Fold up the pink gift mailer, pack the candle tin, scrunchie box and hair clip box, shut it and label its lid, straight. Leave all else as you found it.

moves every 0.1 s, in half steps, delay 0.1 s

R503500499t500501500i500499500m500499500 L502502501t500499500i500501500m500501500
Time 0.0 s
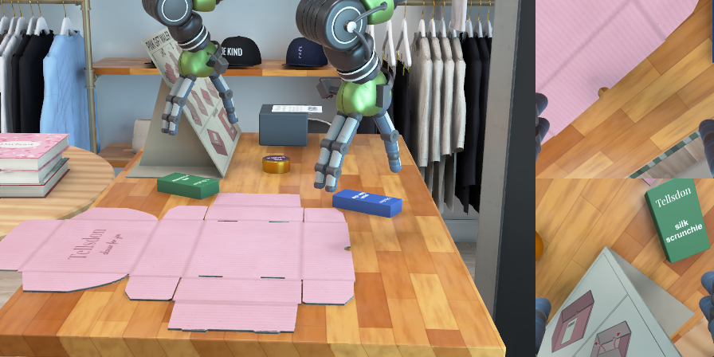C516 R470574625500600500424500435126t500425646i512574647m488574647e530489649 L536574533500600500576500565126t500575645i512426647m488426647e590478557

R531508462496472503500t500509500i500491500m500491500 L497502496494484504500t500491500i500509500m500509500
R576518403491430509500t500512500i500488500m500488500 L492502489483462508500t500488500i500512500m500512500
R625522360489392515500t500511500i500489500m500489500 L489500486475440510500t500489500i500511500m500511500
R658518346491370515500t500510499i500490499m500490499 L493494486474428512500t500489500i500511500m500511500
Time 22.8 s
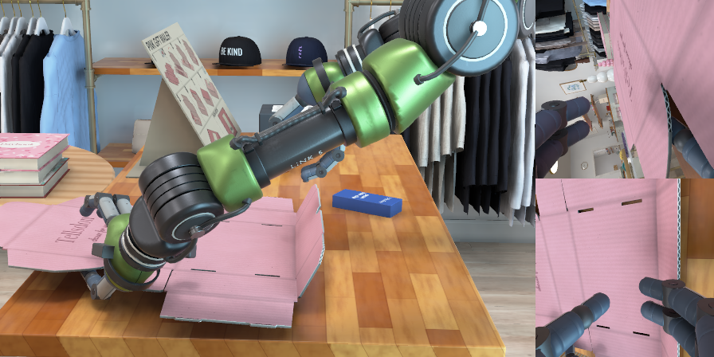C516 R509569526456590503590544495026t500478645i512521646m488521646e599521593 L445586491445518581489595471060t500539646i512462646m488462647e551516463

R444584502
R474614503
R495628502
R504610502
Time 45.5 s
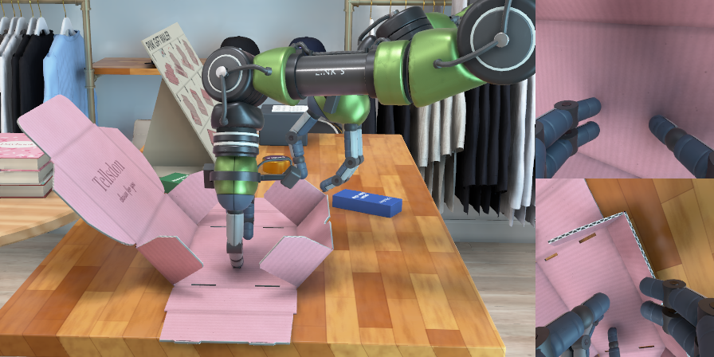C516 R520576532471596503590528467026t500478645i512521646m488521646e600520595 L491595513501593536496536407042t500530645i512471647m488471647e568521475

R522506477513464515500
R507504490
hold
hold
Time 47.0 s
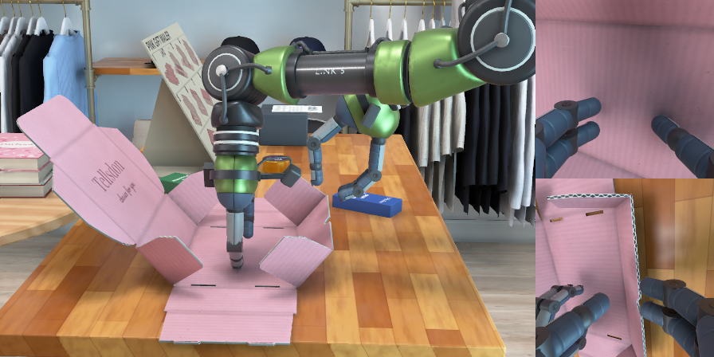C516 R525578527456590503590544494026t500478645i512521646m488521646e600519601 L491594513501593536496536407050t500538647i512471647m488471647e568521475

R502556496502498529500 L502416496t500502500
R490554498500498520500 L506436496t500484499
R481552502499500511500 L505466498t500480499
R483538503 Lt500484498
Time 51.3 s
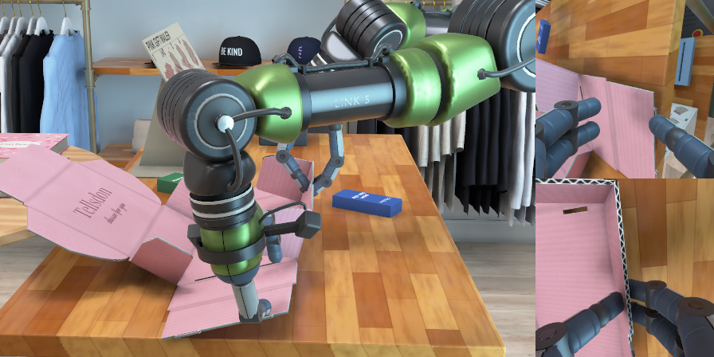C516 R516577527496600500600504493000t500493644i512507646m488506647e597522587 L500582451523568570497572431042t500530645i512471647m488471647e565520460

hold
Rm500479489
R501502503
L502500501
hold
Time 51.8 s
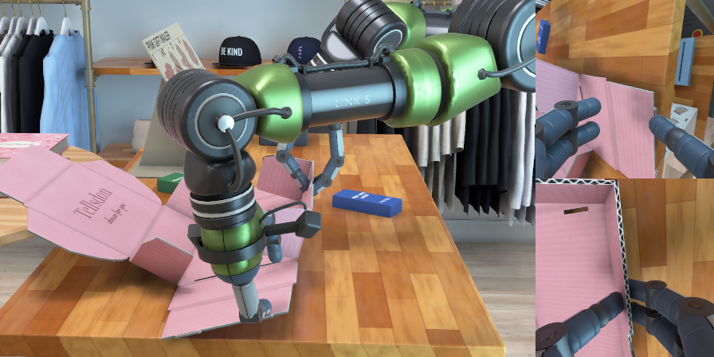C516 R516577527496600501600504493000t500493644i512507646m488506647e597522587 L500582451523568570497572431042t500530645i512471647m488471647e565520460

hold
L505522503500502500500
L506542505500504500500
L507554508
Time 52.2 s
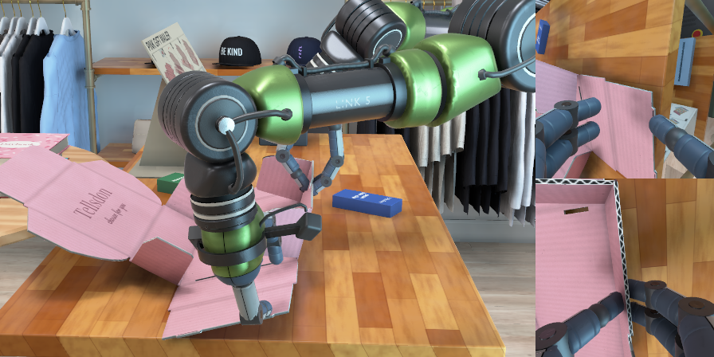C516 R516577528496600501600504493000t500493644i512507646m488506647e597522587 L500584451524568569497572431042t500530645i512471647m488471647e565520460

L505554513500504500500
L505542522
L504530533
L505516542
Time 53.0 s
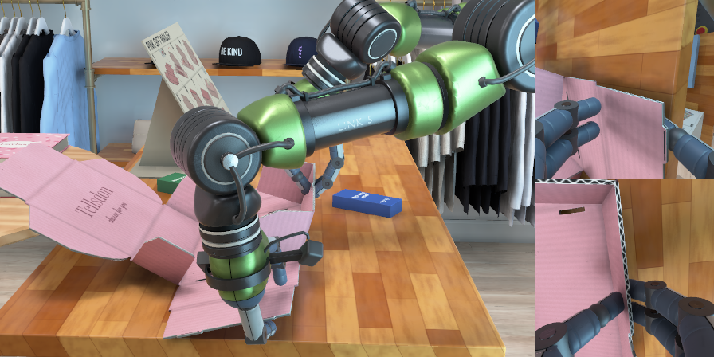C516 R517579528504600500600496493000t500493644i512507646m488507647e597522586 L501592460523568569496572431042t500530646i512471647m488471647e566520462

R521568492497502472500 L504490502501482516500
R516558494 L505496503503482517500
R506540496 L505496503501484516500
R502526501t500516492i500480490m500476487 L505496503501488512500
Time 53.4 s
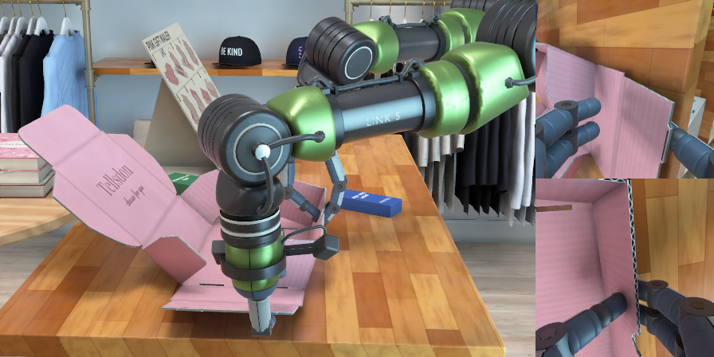C516 R520588526520598499598480492000t500495642i512509646m488508647e592522581 L501590460510569571496572431042t500530646i512471647m488471647e574522464

Rt500513494i500478489m500474486
Rt500515492i500480490m500477488
hold
Lt500499500
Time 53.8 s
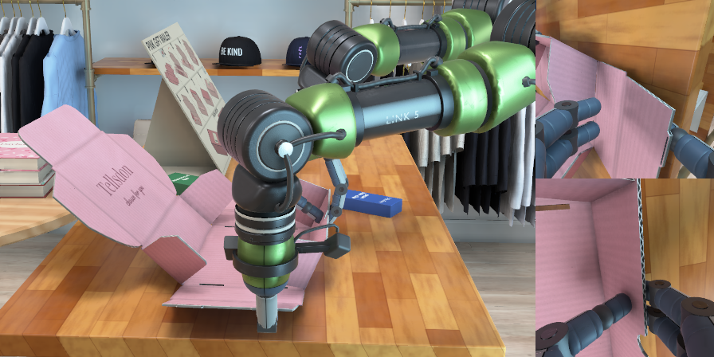C516 R520589526520598498598480492000t500498640i512511647m488510648e592522581 L502590460505569572496572431043t500530646i512471647m488471647e577522466

hold
hold
R500510500499502479500 L505486504500504500500
R501506498496504461500 L507470512499508502500
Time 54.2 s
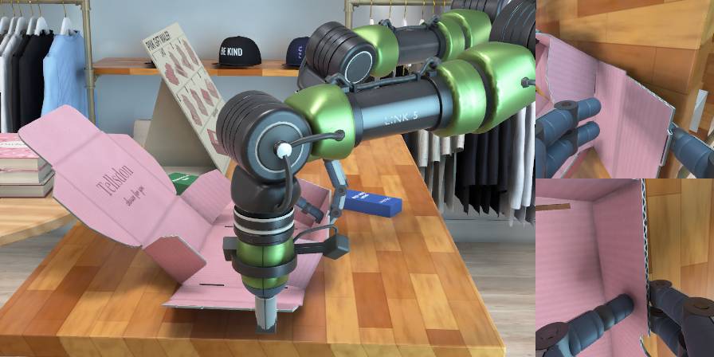C516 R520589526520598498598480492000t500499639i512512647m488511648e592522581 L502590460505569572496572431042t500530646i512471647m488471647e577522466

R496504498495504458500 L507452523497506501500
R496504498496504467500 L506438534496504500500
R495506502497502472500 L507428547496502500500
R492506503498500471500 L507424561495500502500
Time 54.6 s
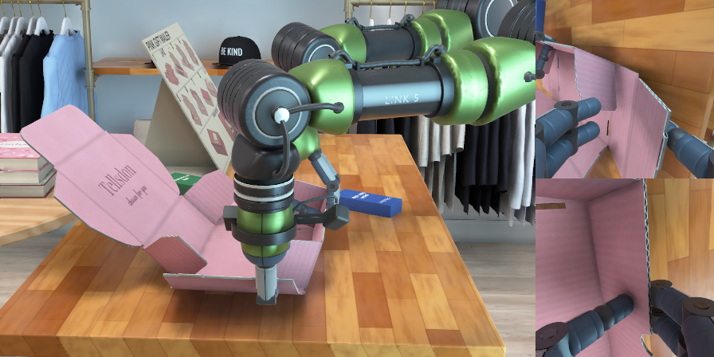C516 R519589526540592495591460490000t500499640i512512647m488511648e585522576 L502582464507571570494571430043t500531646i512471647m488471647e580522467

R489510504496500465500 L508428572493500501500
R488510503496500461500 L507438580491500500500t500498500
R485512504496500461500 L506448587491500500500
R488512503496500465500 L506460587490500502500
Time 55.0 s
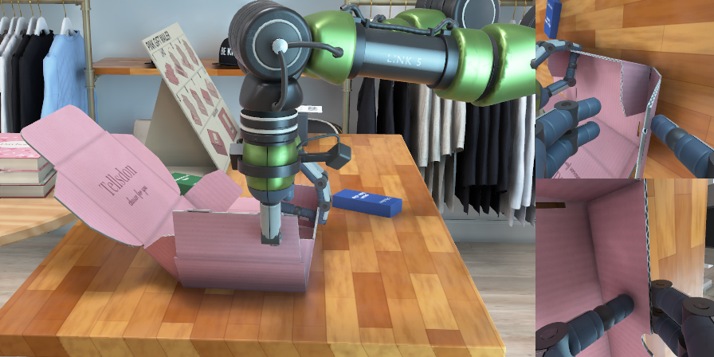C516 R517589526556583494582444491000t500499639i512512648m488511648e576521571 L503570476506574567493567426043t500531646i512471647m488471647e585522469

R494512504497500474500 L508474563t500498499
L505488536t500498499
hold
hold
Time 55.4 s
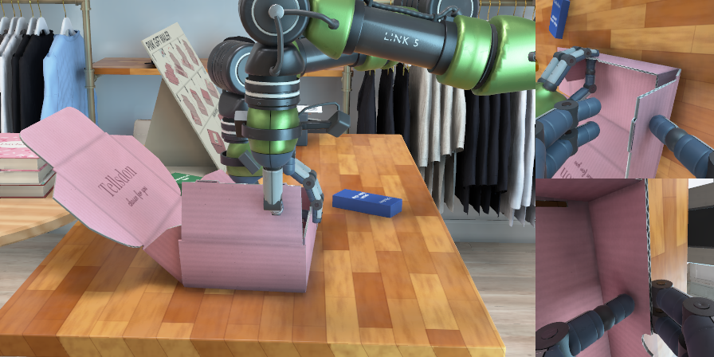C516 R515589526566574492574433492000t500499639i512513648m488512648e567519567 L504565485506577564493564423042t500530645i512471647m488471647e588522469

hold
R505510503 L506496529501502498500
R506512501 L510494558501504498500
L513496572
Rt500512495i500477489 L510504569500504500500t500499500
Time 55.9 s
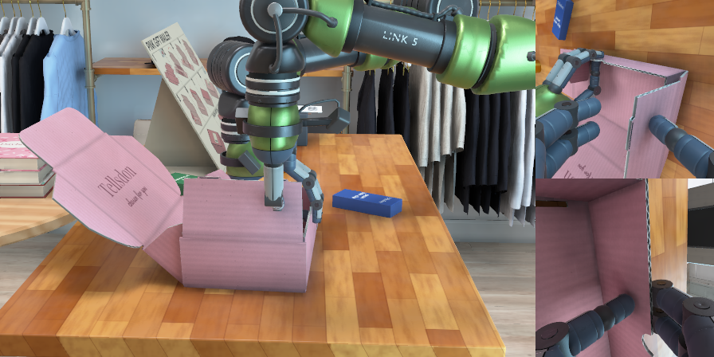C516 R515589526567574493574433492000t500499639i512513648m488512648e566519567 L505565489507577564492564424042t500530645i512471647m488471647e588522468

L507514556503502499500
L506522545504502500500
L503530530507500499500
L500534513507500499500t500497500
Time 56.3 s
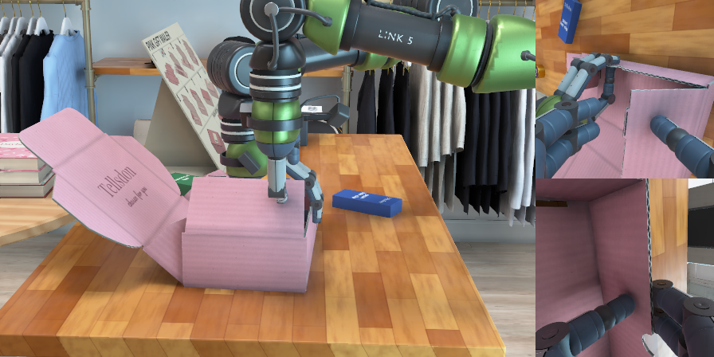C516 R515589526567574493574433492000t500500639i512513648m488512649e566519567 L506566499508576564491565424043t500531645i512471647m488471647e588522468

L498536490
L497534470504496502500
L500530453499484502500t500502501
L508528446497468501500t500505502
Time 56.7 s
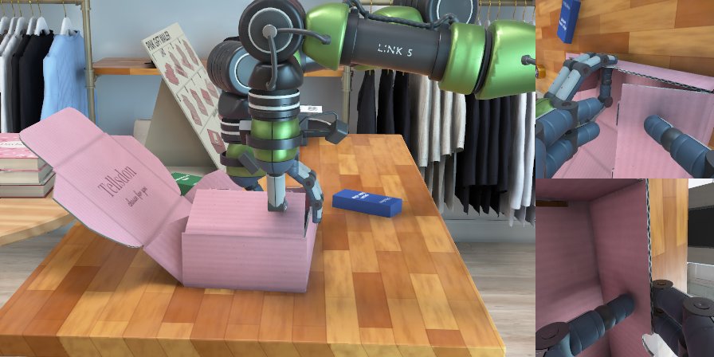C516 R515589526566574492574433492000t500500639i512513648m488512649e566519567 L506571499508574566492567426037t500525644i512471647m488471647e588522468

L520520457494446499500t500506502
L529512472494430499500t500507502
L537506487495420497500t500508502
L538504494495416497500t500506501
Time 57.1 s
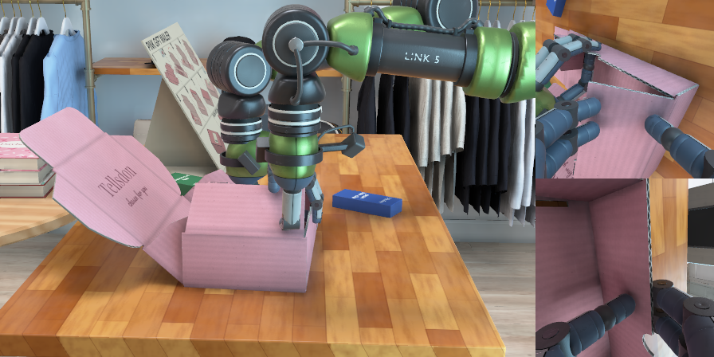C516 R515589526567574493574433492000t500500639i512513648m488512649e566519567 L507574492491576564511565425040t500528646i512471647m488471647e597521468

L538504500496418498500t500503500i500500499
L535508505498420499500
L530514507505422504500t500500499
L520520509511426510500t500498499i500501500
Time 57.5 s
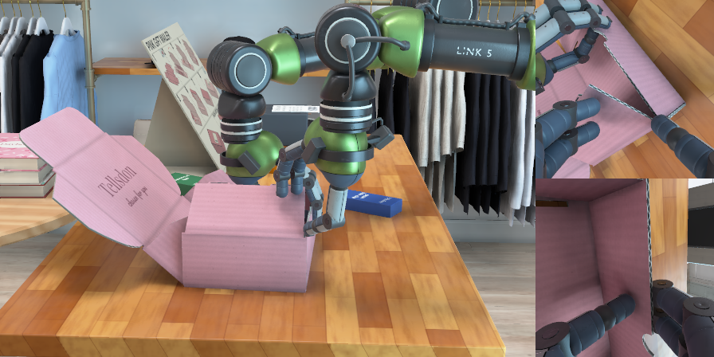C516 R515589526566574492574433492000t500500639i512513648m488512649e566519567 L512574491464578552545563437045t500532646i512470646m488471647e610518466

L512524512513432515500
L504524515513440515500
L500522515508454511500
L498518514504466506500i500502500
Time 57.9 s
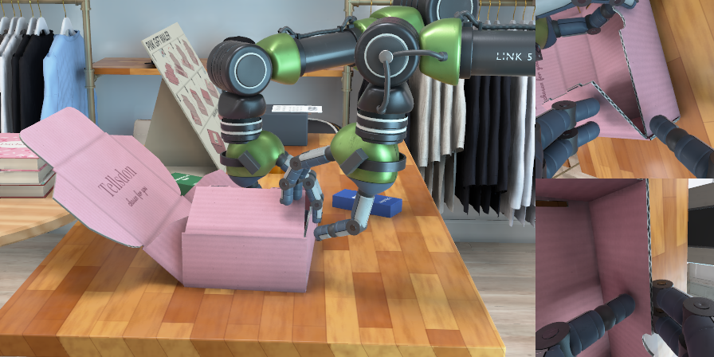C516 R515589526566574493574433492000t500500639i512513648m488512649e566519567 L514577493441572537561570463043t500531645i512470646m488471647e620515460

L498512510501480503500
Li500502501
hold
hold
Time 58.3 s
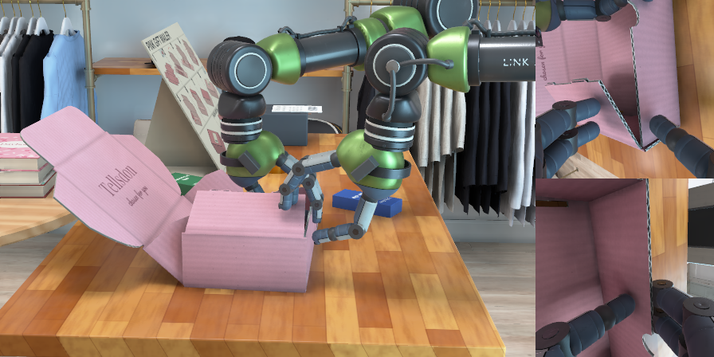C516 R515589526566574493574433492000t500500639i512513648m488512649e566519567 L514579495433569528564572474043t500530645i512471646m488471647e620514456

hold
R506506501t500506498i500487495m500486495 Li500502500
R506500501t500500499i500499500m500499500
R506496501t500499500i500501500m500501500
R505486503t500497500i500503500m500503500
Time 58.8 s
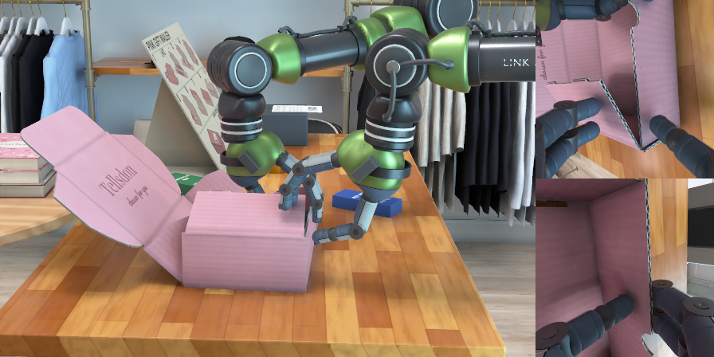C516 R515589526566574493574433492000t500499640i512513648m488512649e566519567 L514579495433569528564572474043t500530645i512471647m488471647e620514456

R500450504t500497500i500504499m500504499
R493416510502504501500t500489502i500507499m500509498
R475414530505522504500t500479504i500514498m500516497
R457436555509544509500t500481505i500511499m500512498 Li500503499
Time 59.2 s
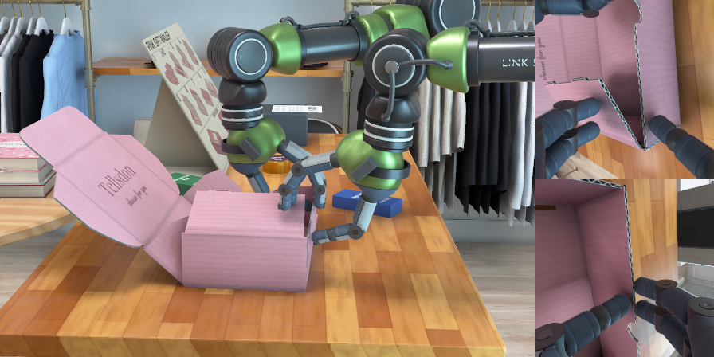C516 R515582527567574492574433492005t500495640i512517648m488517648e568519568 L514579495433569528564572474043t500531645i512470647m488471647e620514456

R439464578512562512500t500486503i500506499m500506499
R429480590516572514500t500493502i500501500
R423488594517574515500m500498500
R422492596517576515500t500498501i500499500 Li500504499
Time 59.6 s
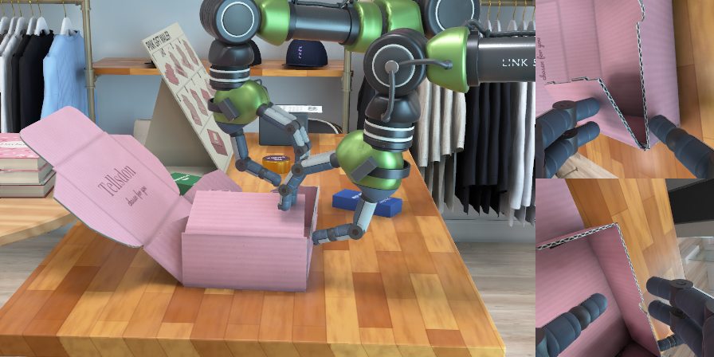C516 R506573537557579478571439465035t500475645i512527646m488528646e568520571 L514579495434569528564572474043t500531645i512470647m488471647e620514456

R422492596517576517500m500499500 Lt500499500
R422494596517576517500
R424496592518576517500
R430500584517574515500
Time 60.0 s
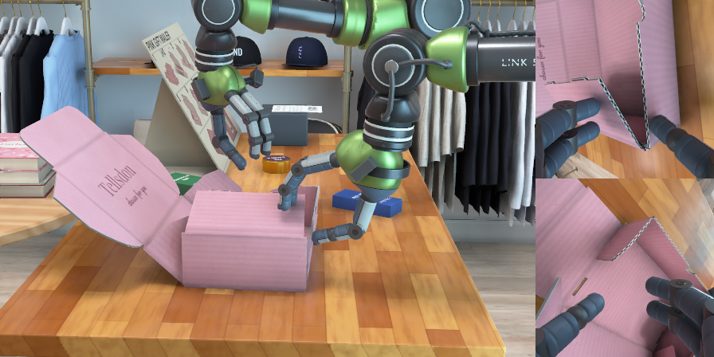C516 R492572553537586464553449432036t500473645i512526647m488526646e566519575 L514579495434569528564572474043t500530645i512470647m488471647e620514456

R447512561515558511500
R466526535509538509500 Li500504499
R487542509
R501554489
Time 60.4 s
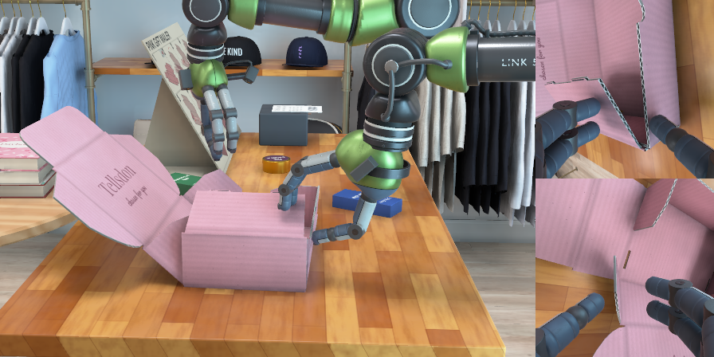C516 R481573564517591462528458413036t500473645i512526647m488526646e563518577 L514579495434569528564572474043t500530645i512471646m488471647e620514456

R509560480
R511558476 Li500504500
R508542484
Lt500499501
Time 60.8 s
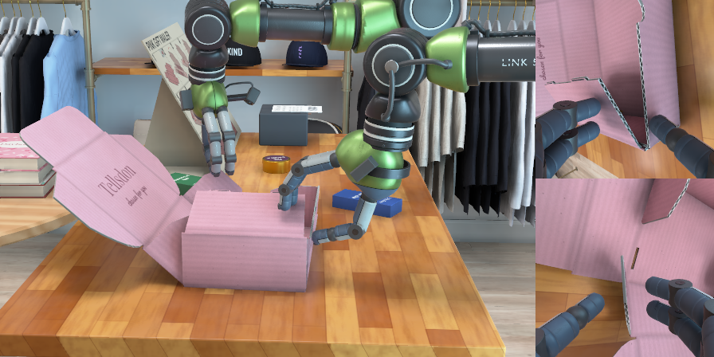C516 R482582562515591462526459412036t500473645i512526647m488526646e563519576 L514579495434569528564572474043t500530645i512471646m488471647e620514456

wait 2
Lt500498500
hold
Rt500505500i500495500m500495500 L499504502499500497500t500507500i500496500m500493500
L496502505496498494500t500516499i500487500m500486500
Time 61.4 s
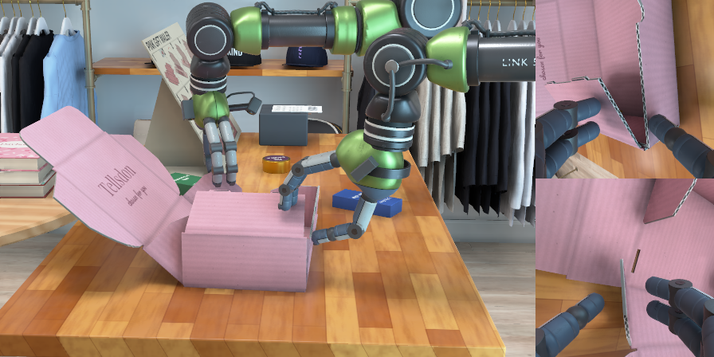C516 R482585561515591462526459412036t500473645i512526647m488526646e563519576 L514579495434569528564572474042t500530646i512471647m488471647e620514456

Rt500505500 L491502505495498491500t500518499i500485500
R500502500t500505500i500495500m500495500 L489502504493498490500t500510499i500486499
Rt500505500i500495500m500495500 L490502502494500489500t500502500i500490499
R501502498t500505500i500495500 L490502502496500489500
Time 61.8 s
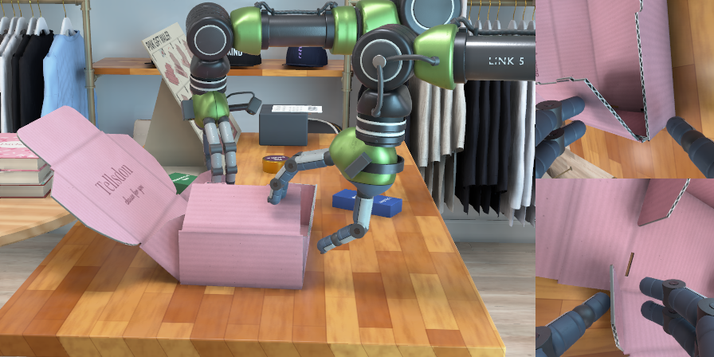C516 R482585561515591462526459412024t500480646i512521647m488520646e563519576 L512579495437573526568568473072t500546645i512456646m488458647e617516457

R501502498502502501500t500505500i500495500m500495500 L491502500496500489500
Rt500505500i500495500m500495500 L490502502496500489500i500499500
Rt500505500i500495500 L490502502494500489500i500502500
Rt500505500i500495500m500495500 L490502502494500489500
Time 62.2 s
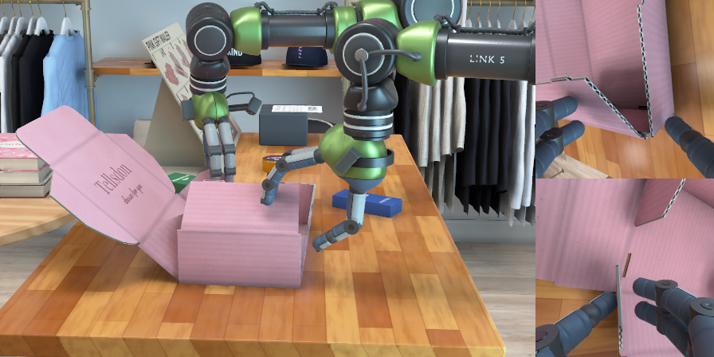C516 R482585560514592463525460412012t500485646i512515647m488515646e563519576 L511579495441577524572563471073t500544646i512451646m488457647e612517458

R500502500t500505500i500495500m500495500 L493500501495500491500i500504501
Rt500505500i500495500m500495500 Li500505501
Rt500505500i500495500m500495500 Li500506501
Rt500501500i500498500m500495500
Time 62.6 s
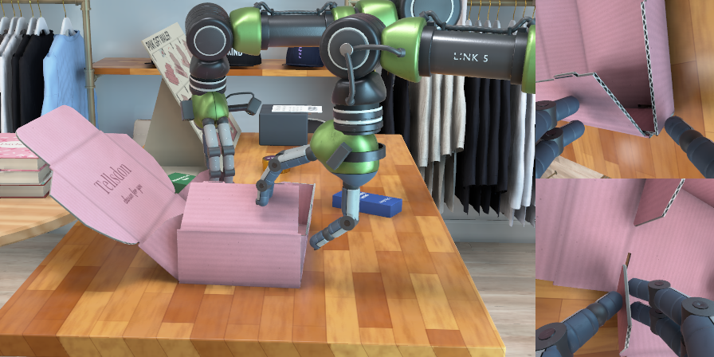C516 R482585560514592463525460412003t500490646i512510647m488510647e563519576 L509579495445580522575559470072t500544646i512453646m488457647e608519460

R501500498i500500499m500495500 Li500506501
Rt500510495i500492496m500495497 Li500506500
R504502495504502506500t500519490i500486493m500489494 Li500507500
R513504495508506515500t500525485i500480491m500485491 Li500507500
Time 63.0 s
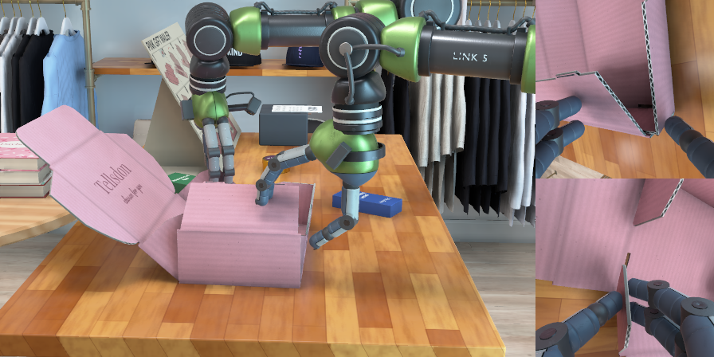C516 R482585560514592463525460412000t500491646i512509646m488506646e563519576 L509579495445580522575559470071t500544646i512455647m488457647e608519460

R525506490513512528500 L502504501
R539508483515518543500t500522487m500485492 Li500506500
R546512477516524551500t500522488
R551518475513528552500
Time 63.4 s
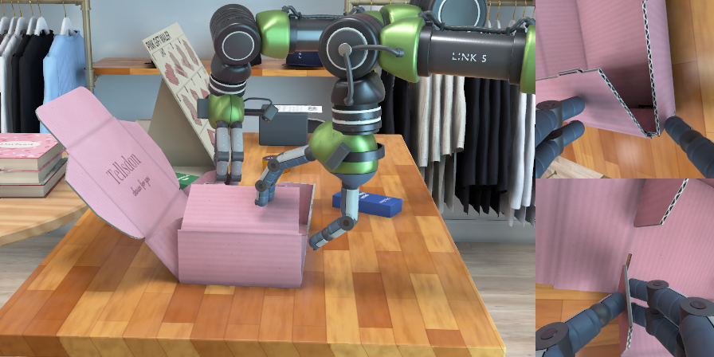C516 R485586559496595470524471407000t500493644i512509646m488506646e573521576 L509579495445581522575559470070t500544646i512458647m488457647e608519460

R547522476507530547500
R542528476499530535500 Li500503500
R535532477492526523500 Li500502500
R529536480486522511500 Li500501500
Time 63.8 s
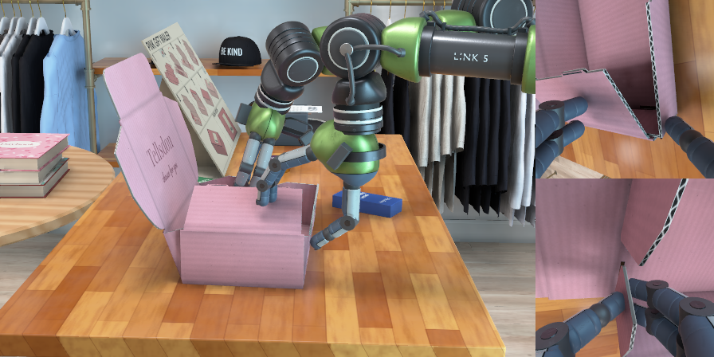C516 R492589555467591477514480403000t500493644i512509647m488506645e591522579 L510579495445581522575559470069t500544646i512460647m488457647e608519460

R522536486486516502500
R516532490486510496500t500521489i500479489m500484492 Li500499500
R510524493490506493500
R506516496 Li500498500
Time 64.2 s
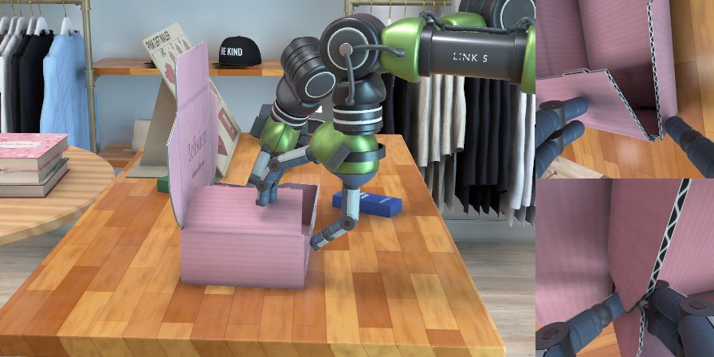C516 R495593552462588473505473404000t500495644i512510648m488507646e595522581 L509579495445581522575559470069t500544646i512460646m488457647e608519460

Rt500518490i500477487m500482491 Li500498500
Lt500500499i500498500
Li500498500
Li500498501
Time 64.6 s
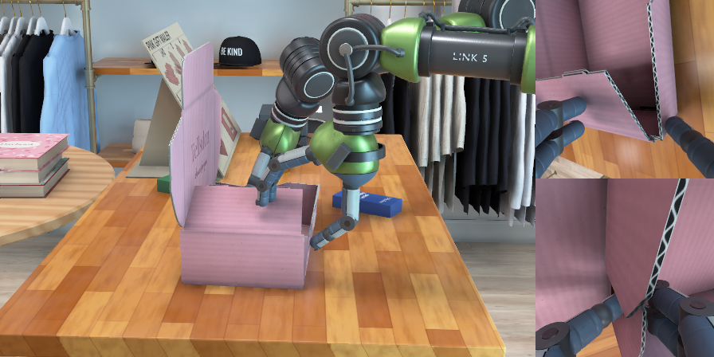C516 R495594552462588472504472404000t500495643i512510648m488507646e595522581 L509579495445581522575559470070t500544645i512458646m488457647e608519460

L499502502i500498501
L495504511501502498500t500500501
L491506520499504497500i500499500
L489514524497506492500
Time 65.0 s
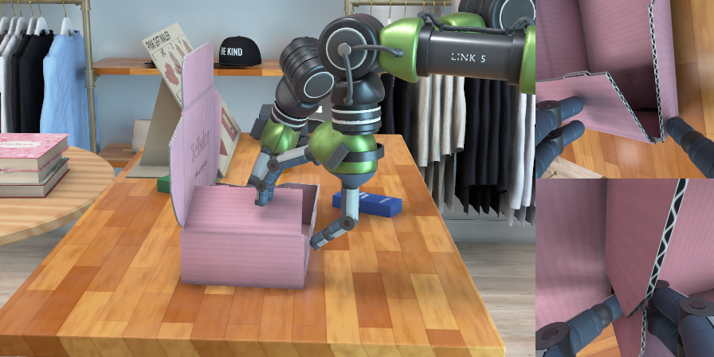C516 R495594552462588472504472404000t500495643i512510648m488507646e595522581 L509579496446581523575559470072t500545645i512456647m488457647e608519460

L490522522493510486500t500498500
Rt500517491i500476486 L491530514491512481500t500496500i500502500m500503500
L492534507490516480500t500493500i500505500m500505500
L494532499490518480500
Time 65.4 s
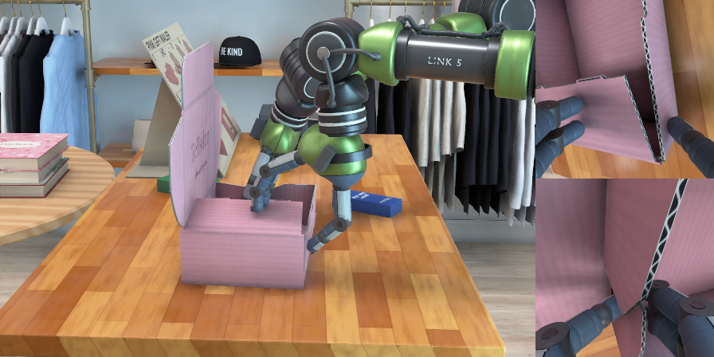C516 R495594552462588472504472404000t500495643i512510648m488507646e595522581 L508582499453586523577552464071t500545646i512456647m488458647e601520462

L495528496491522482500t500494500i500506500m500504500
L507520490491534487500t500494500i500505500m500505500
L518516484493550490500i500505500m500506500
Rt500517492i500476486 L524512476494564495500t500497500i500502500m500506500
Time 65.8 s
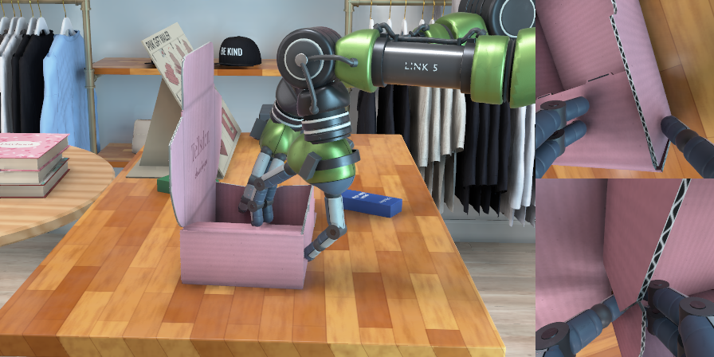C516 R495594552462588472504472404000t500495643i512510648m488507646e595522581 L508586498464590524575543450062t500539646i512462647m488459647e595521464

L523510471497572496500t500500499m500505500
L506510472498574499500i500498500
L491510476498570499500t500502500m500505500
L488510483498550499500i500498500m500504500
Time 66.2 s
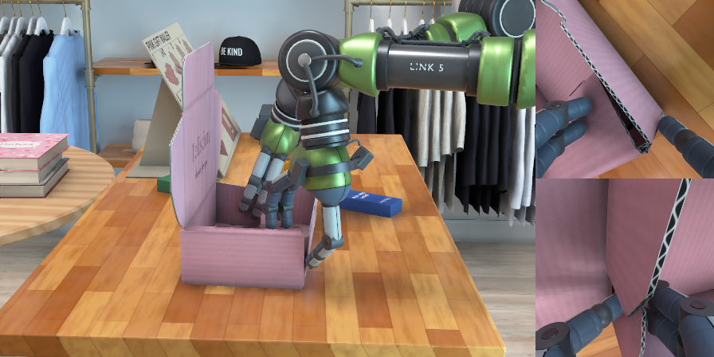C516 R495594552462588472504472404000t500495643i512510647m488507646e595522581 L510587495477591535550542424061t500538645i512463647m488458647e597521464

Lt500506501i500495500m500498500
Lt500505500
Rt500516493i500475485
L500504500498502499500
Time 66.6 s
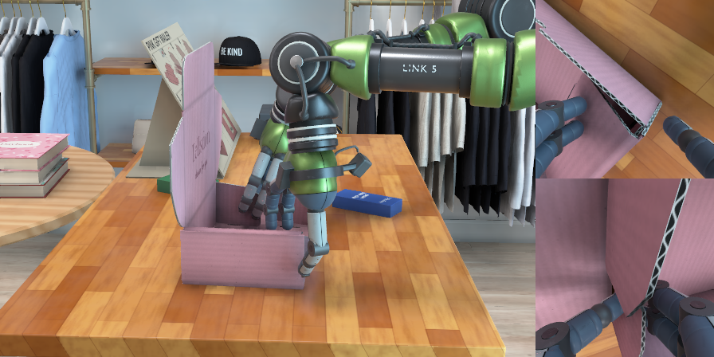C516 R495594552462588472504472404000t500495643i512510647m488507646e595522581 L509587493484591538537542417069t500543646i512458647m488456646e595522466

hold
hold
Lm500501500
L494504499496512498500t500491500i500508500m500501500
L477504498495536497500t500488500i500512500
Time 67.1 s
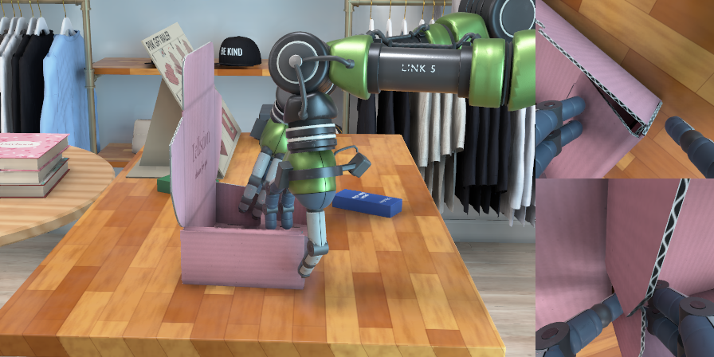C516 R495594552462588472504472404000t500495644i512510647m488507646e595522581 L509587493484591538536541416071t500544645i512458647m488456646e595522466

L460504501488558497500t500488500i500512500
L450504503482566496500t500488500i500499500
L450504508477562502500t500499499i500501499m500502500
L455506512472548509500t500498499i500504499m500505500
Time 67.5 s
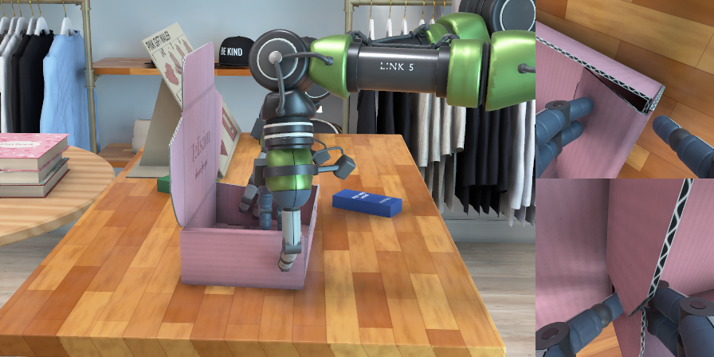C516 R495594552462588472504472404000t500495644i512510647m488507646e595522581 L504588493495593536513536408055t500532645i512464647m488456646e587522467

L465508514473532516500t500500499
Rt500515493i500474484 L478510514474516519500t500496500i500508500m500506500
L488512512476506518500i500507500
L497516512476500513500t500496500i500507500m500504500
